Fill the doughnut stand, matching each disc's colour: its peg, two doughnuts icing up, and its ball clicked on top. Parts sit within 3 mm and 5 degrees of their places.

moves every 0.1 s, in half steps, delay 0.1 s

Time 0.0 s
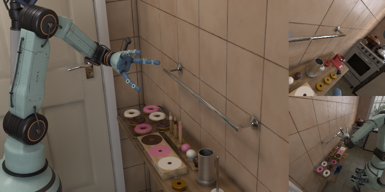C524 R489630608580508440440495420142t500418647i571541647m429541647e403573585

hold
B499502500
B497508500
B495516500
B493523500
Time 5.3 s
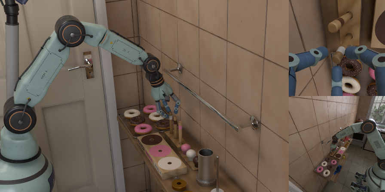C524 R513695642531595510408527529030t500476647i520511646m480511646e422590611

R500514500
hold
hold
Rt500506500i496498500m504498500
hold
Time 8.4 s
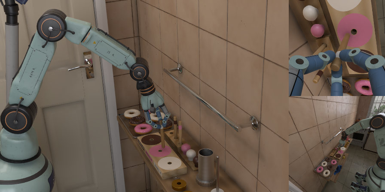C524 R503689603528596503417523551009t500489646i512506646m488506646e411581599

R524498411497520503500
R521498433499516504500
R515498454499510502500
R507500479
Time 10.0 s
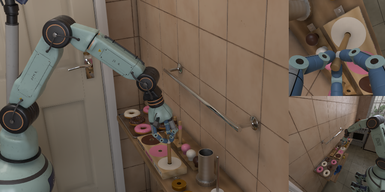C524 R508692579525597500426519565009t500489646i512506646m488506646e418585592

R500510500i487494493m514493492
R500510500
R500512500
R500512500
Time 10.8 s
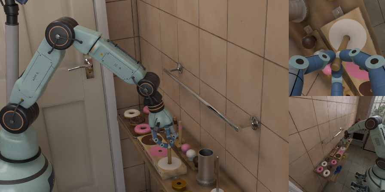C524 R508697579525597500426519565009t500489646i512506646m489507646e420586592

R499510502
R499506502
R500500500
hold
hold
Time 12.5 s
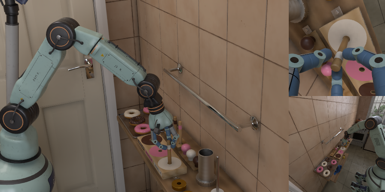C524 R508698579525597500426519565022t500482646i517510646m483510647e421587592

hold
hold
R500480500t500496500i503501500m497502500
R499460502
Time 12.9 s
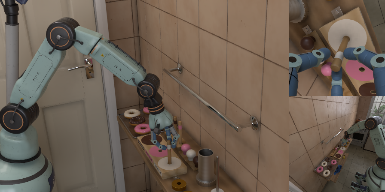C524 R508698579525597500426519565024t500480646i517510646m483510646e421587592

R501448517
R504446535500498500500
R507460557501488498500
R507480578499480496500
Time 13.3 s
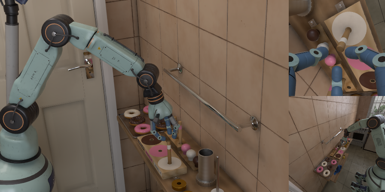C524 R508687583526597500426519564031t500476646i520511646m480512647e417584594

R507492588500478494500
R508496593499480496500
R509496595499482496500
R510496594499482496500
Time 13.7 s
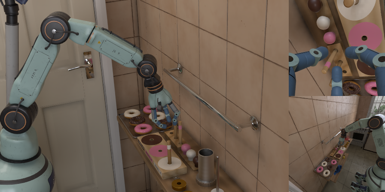C524 R510684602529596504418523552031t500476646i520511646m480512647e415583599

R509496591501482496500
R509496585501482496500
R506498565501486496500
R503498543501490496500
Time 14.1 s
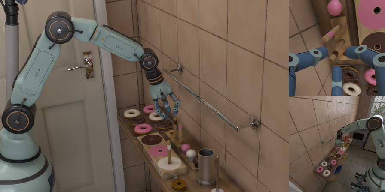C524 R512684622531595507412525540031t500476646i520511646m480512647e416584604

R502498520501496498500
R500500506
hold
hold
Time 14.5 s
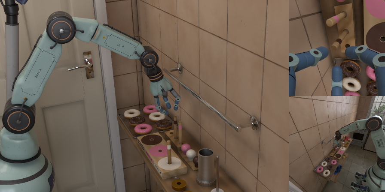C524 R513683628532594508411527537031t500476646i520511646m480512647e416584606

R510518501
R522538505
R523550507
R518548508498500499500
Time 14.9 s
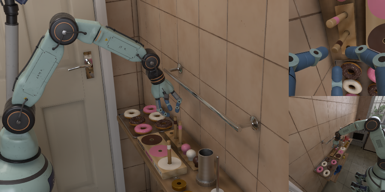C524 R515688628532595509411526537031t500476646i520511646m480512647e420587606

R511542504
R504532501500500500500
R500518500
R500506500
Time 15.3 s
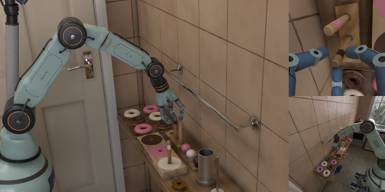C524 R517697629531595508411527537031t500476646i520511646m480512647e425591608

hold
Rt500505500i496498500m504497500
hold
Rt500505500
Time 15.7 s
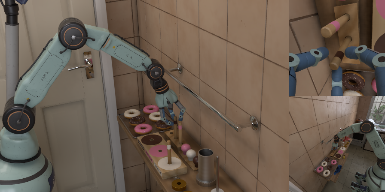C524 R517698629531595508411527537028t500479647i519511646m481511647e425591608

Rt500505500i496498500m504498500
Rt500505500i496498500m504498500
Rt500505500i496498500m504498500
Rt500505500i496498500m505498500
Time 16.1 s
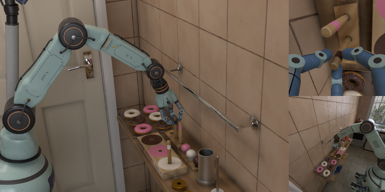C524 R517697629531595508411527537016t500485647i515508646m486508647e425591608

Rt500505500i496498500m505497500
Rt500501500i498499500m501500500
Rt500503498i495497497m505497497
Rt500507495i490494493m510494493
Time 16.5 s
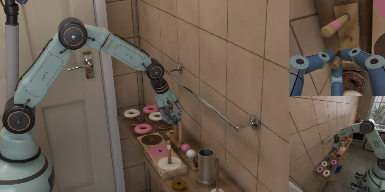C524 R517697629532595508411527537012t500487647i513507647m487507648e425591608

Rt500511494i486492492m514491491
Ri487493493m513492492
hold
Ri488494493
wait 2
R500482500
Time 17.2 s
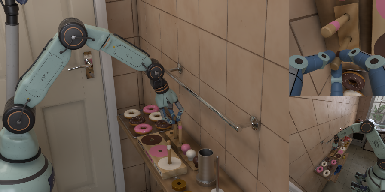C524 R517697629531595508411527537009t500488646i511506646m488506646e425591608

R498464499
R485460500
R472468497499498502500
R447480496498498506500
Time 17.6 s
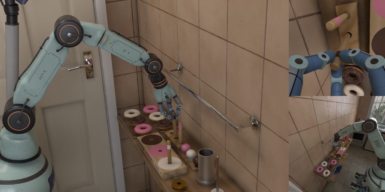C524 R515691629532595508411527537009t500488646i511506646m488506646e422589607

R425488493498498506500
R415494491498498506500
R416496492498496508500
R437496494
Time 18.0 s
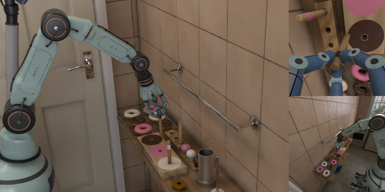C524 R499688628528596507409524535009t500489646i511506646m488506646e412582605

R459498497500498506500
R480500498
R494500498499500502500
hold
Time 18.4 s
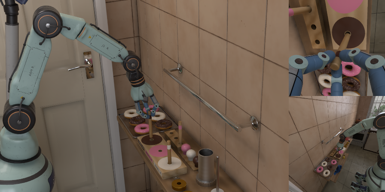C524 R491688627525597507408521533009t500489646i511506646m488506646e405578604

hold
hold
R502506501
R502510501
R500510500
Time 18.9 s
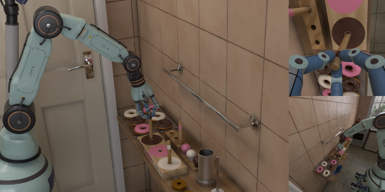C524 R491689627525597507408521533009t500489646i511506646m488506646e406578604

R500510500502500501500
R502512501
R503512499
R501512498
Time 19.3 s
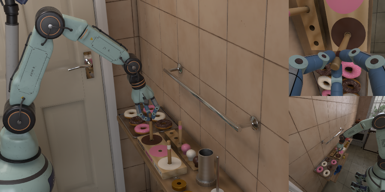C524 R492691627524597508408520533009t500489646i511506646m488506646e407579604

R500510500501500498500
R500510500
R500512500
R500512500
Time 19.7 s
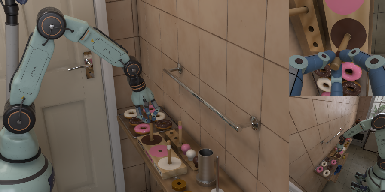C524 R492693627525596508408521534009t500489646i511506646m488506646e408580604

R500510500
R500510500
R500512500
R500512500
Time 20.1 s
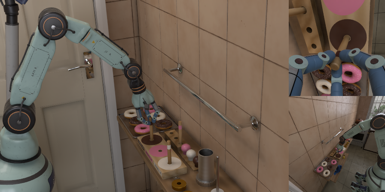C524 R492696627525596508408521534009t500489646i511506646m488506646e409580605

R500512500
hold
R500500500
hold
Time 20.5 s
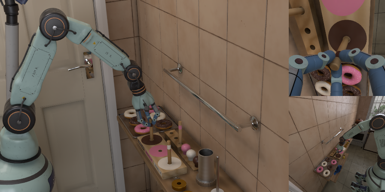C524 R492698627525596508408521534009t500488646i511506645m488506646e411581605

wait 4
Rt500508496i490495495m512494494
Rt500503498i496498498m505498497
Rt500499500i501500500m499500500
Rt500497500i502501500m498501500
Rt500496500i504502500m496502500
Rt500493500i506504500m495504500
hold
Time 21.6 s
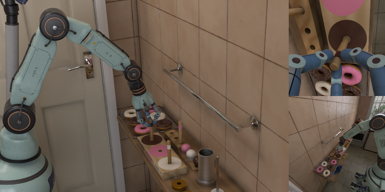C524 R492698627525596508408521534016t500485646i514508646m485508646e411581605

Ri503502501
hold
hold
R500480500t500497500i502501500m498501500
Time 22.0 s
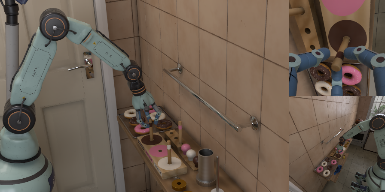C524 R492698627525596508408521534026t500480646i518510647m482511646e411581605

R503460499
R514448494
R531446487500502500500i501501500
R557460479501508496500
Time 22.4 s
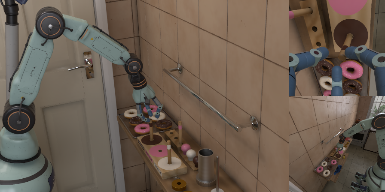C524 R494689626525596508408521534030t500477646i520511646m480511646e408579604

R574478471502512494500
R581490469500512494500
R579494471500510494500
R560498477500508494500
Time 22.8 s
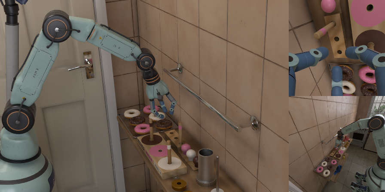C524 R510684620529595507412524541030t500477646i520512647m480512646e414582603

R538500485499506496500
R519498493
hold
R500500500
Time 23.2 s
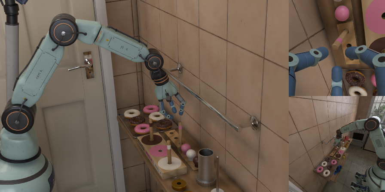C524 R517684617531595505414526544030t500477646i520512647m480512646e419586603

hold
R502504501
R508518501
R516534501
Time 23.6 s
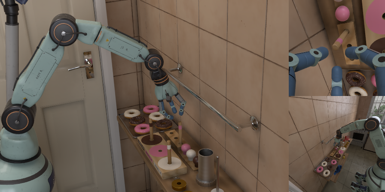C524 R518684617532595505414526544030t500477646i520512647m480512646e419586603

R518544502
R516546501501500498500
R510540501
R502532501
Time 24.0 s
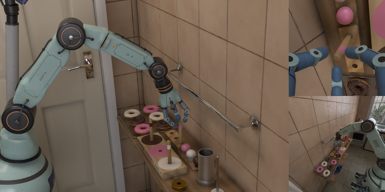C524 R521694617532595506414527544030t500477646i520512647m480512646e425590604

R500518500
hold
hold
Rt500504500i496498500m504498500
hold
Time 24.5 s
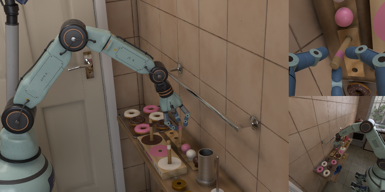C524 R522697617532594506414527544030t500477646i520512647m480512646e427592604

Ri496497500m504498500
Rt500504500i496497500m504497500
Rt500504500i496497500m504497500
Ri495498500m504497500
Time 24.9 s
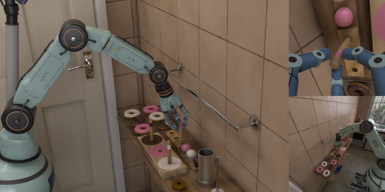C524 R522697617532594506414527544020t500482646i515509647m485509647e427592604

Rt500504501i495498500m504498500
Rt500504501i495498500m504498500
Rt500504500i499499500m501500500
Rt500503498i496497497m505498497
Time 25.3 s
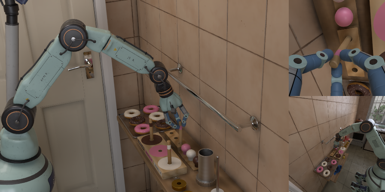C524 R522697617532594506414527544012t500485648i511507647m488507647e427592604

R500502500t500506496i491494494m510495494
Rt500510494i486491491m515491491
Ri486492492
Ri486493492m513492492
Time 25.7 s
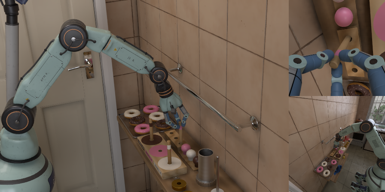C524 R521697617532595506414527544010t500486646i511506646m489506646e427592604

Rm513493493
hold
hold
R500482500
R498464499
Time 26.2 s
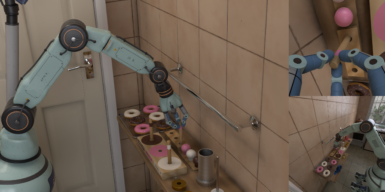C524 R521697617532595506414527544009t500487646i510506646m489506646e427592604

R489460494
R477466486499502502500
R456480473500506506500
R437490461500508506500
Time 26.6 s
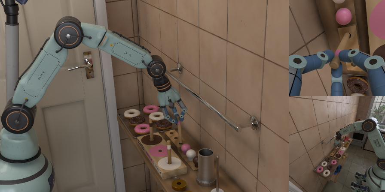C524 R519690616532595505414526544009t500487646i510506646m489506646e422588603

R430494456500508506500
R432494457499506508500
R446498466498504508500
R465500478499504504500
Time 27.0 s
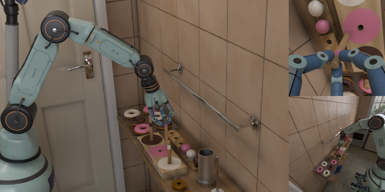C524 R505688607528596504416522549009t500487646i510506646m489506646e413582600

R482498490
R495500496499500502500
hold
R502500501
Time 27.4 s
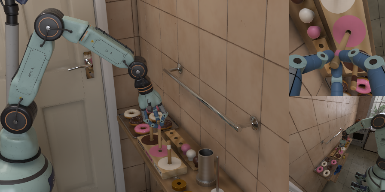C524 R499687604526597503416521550009t500487646i510506646m489506646e409580599

hold
R500504500i487494493m513492492
R500510500
R500512500
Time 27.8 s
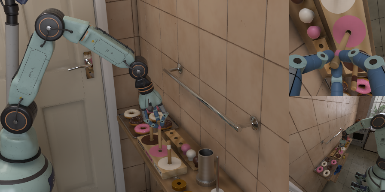C524 R500688604526597503416521550009t500487646i510506646m489506646e410580599

R500512500
R500512500
R500510500
R500510500
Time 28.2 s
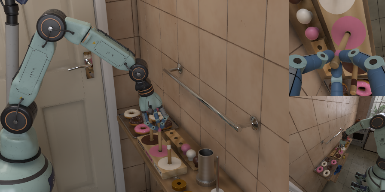C524 R500691604526597503416521550009t500487646i510506646m489506646e411581599

R501510498
R501512498
R498512499
R497512501
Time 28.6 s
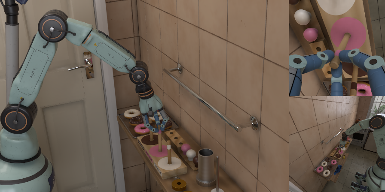C524 R500693604526597503416521550009t500487646i510506646m489506646e412581599

R500510500
R500510500
R500512500
R500512500
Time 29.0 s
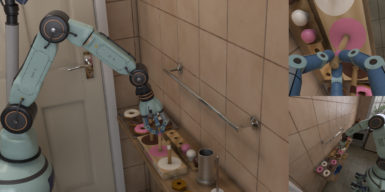C524 R500695604526597503416521550009t500487646i510506646m489506646e413582599

R500510500
R500508500
R500500500
hold
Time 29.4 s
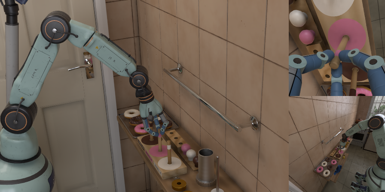C524 R499697604526597503416521550009t500487646i510506646m489506646e414583600

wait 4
Rt500507496i491496495m509495495
Rt500502499i497499499m503498499
Rt500499500i501501500m499501500
Rt500497500i503502500m497502500
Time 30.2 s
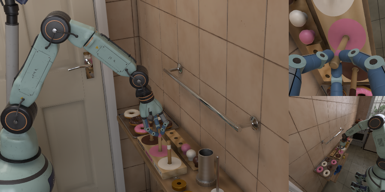C524 R500697604526597503416521550011t500486646i511506646m488506646e414582600

Rt500495500i506503500m495503500
Rt500493500i507504500m494504500
Rt500496500
Ri503502500
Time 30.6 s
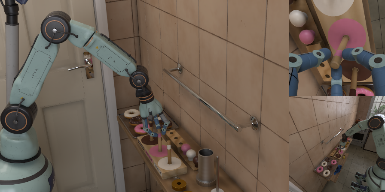C524 R500697604526597503416521550023t500480646i516509646m483509646e414583600

Rm499501500
hold
hold
hold
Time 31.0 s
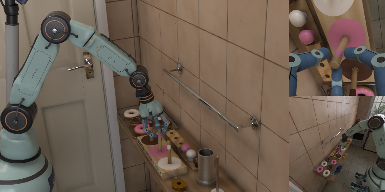C524 R500697604526597503416521550026t500479646i518511646m482511646e414583600

hold
hold
hold
hold
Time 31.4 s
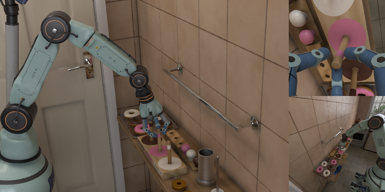C524 R500697604526597503416521550026t500479646i518511646m482511646e414582600

hold
R500474500t500499500i501500500m499500500
R501448504
R498434520
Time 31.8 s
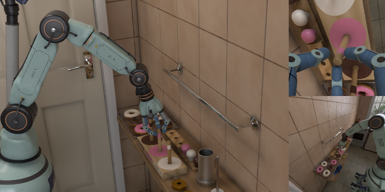C524 R500693604526597503416521550027t500479646i519511646m481511646e413582599

R497438543499500502500t500493500i506504500m494503500
R496464572498496506500t500481500i516509500m484509500
R495494595499492508500t500471500i525515500m475515500
R494518603499492508500t500473500i524514500m476514500
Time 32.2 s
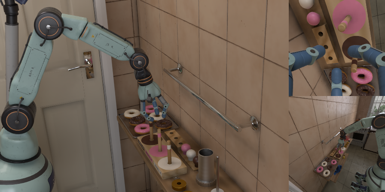C524 R499683616523597503415519548048t500467646i527516646m473515647e408579601

R494524605500492506500t500483500
R491526606500492506500
R493526607500492506500
R493526607500494506500
